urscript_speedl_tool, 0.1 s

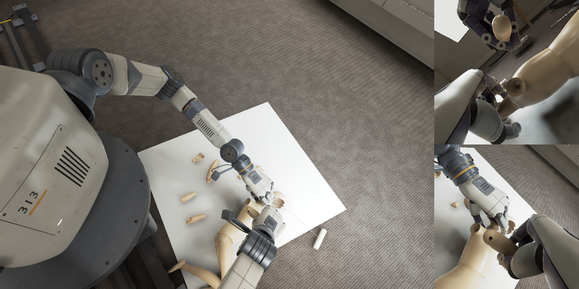R 152 787 161, -7 99 10, 68 -3 73, 0, tips 18 41 122, 17 51 123, 7 46 62, -10 43 55, -22 42 51. L 184 863 239, 35 87 -35, -54 49 68, 28, tips 15 -17 124, 15 -77 125, 6 -43 76, -10 -41 64, -22 -40 58. Base. Camera 908, 2 88 48, 100 -3 0

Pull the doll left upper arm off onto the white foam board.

speedl(in_tool([0.149, 0.017, 0.005, 0.01, -0.09, -0.72]), a=5) # right
rq_move(255) # right
set_thumb([0.000, 0.000, 0.000]) # right
set_index([0.000, 0.000, 0.000]) # right
set_middle([0.000, 0.000, 0.000]) # right
set_ring([0.000, 0.000, 0.000]) # right
set_little([0.000, 0.000, 0.000]) # right
speedl(in_tool([-0.027, 0.000, -0.159, 0.00, 0.00, 0.00]), a=5) # left
rq_move(182) # left
set_thumb([0.000, 0.000, 0.000]) # left
set_index([0.000, 0.000, 0.000]) # left
set_middle([0.000, -0.002, -0.032]) # left
set_ring([0.000, 0.001, 0.009]) # left
set_little([0.000, 0.000, 0.000]) # left
set_base([0.000, 0.000, 0.00])
